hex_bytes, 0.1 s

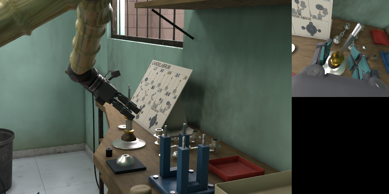R -50 307 1268, 75 64 15, 20 0 -98, 57. Camera 1259, 0 20 98, 100 -1 0

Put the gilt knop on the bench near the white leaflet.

8057FF802800800800B0F
